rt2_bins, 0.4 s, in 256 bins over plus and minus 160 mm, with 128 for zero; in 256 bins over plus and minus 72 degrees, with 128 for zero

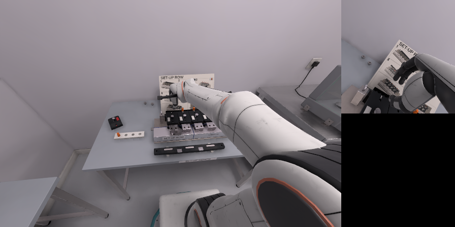R 626 65 1001, 29 3 -96, 96 0 29, 43, tips 21 34 176, 34 99 178, 9 99 178, -14 57 94, -31 56 84. Base. Head -6 42. Camera 24 148 1457, 74 -8 -67, -10 -99 0

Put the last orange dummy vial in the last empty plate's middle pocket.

0 109 200 129 134 127 129 174 128 128 128 128 128 128 128 128 128 128 128 128 128 128 128 128 128 128 128 128
